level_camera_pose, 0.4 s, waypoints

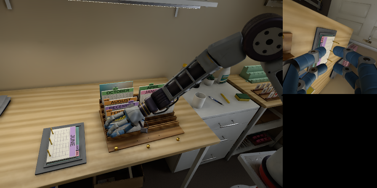R -77 519 447, -81 51 -30, -35 -82 -44, 11, tips 18 -14 147, 18 14 147, -18 13 146, -18 -13 146. Base. Camera 1458, 6 58 81, 100 -10 0
R481630362419551470465418456011t500500500i500500500m500500500r500500500 B500500500

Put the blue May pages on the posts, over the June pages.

R505622378440574470473446420011r500499500
